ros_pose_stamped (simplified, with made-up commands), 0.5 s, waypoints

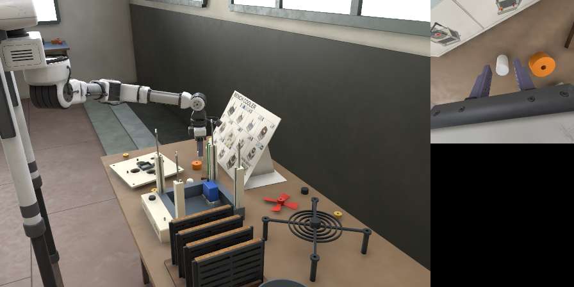R 783 134 44, 0 0 -100, -29 -96 0, 40. Base. Camera 231 -1260 725, 38 84 -40, 91 -42 -2
pose: {position: {x: 0.7833, y: 0.1344, z: 0.0442}, orientation: {x: 0.989, y: -0.146, z: 0.000, w: 0.000}}
gripper: {position: 0.0397}
base: {forward: 0.0000, left: 0.0000, turn_left: 0.000}

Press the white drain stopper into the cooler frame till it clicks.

pose: {position: {x: 0.7833, y: 0.1344, z: 0.0300}, orientation: {x: 0.989, y: -0.145, z: 0.001, w: 0.000}}
gripper: {position: 0.0097}
base: {forward: -0.0002, left: -0.0001, turn_left: 0.000}
